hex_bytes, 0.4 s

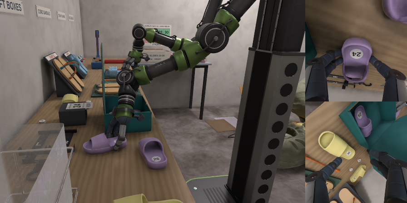R -126 247 1149, -34 83 -44, -28 -53 -80, 68, tips 0 -43 145, 12 42 146, -12 42 147. L -135 408 712, -32 94 -12, 36 1 -93, 59, tips 0 39 145, 12 -38 146, -12 -38 146. Base. Camera 428, 1 33 95, 100 -2 0

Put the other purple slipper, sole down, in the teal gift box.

7FC8018058008008007408008008008008008008008008007898036B8800800800AC08007EC7FD8008177F68008167FF800800800
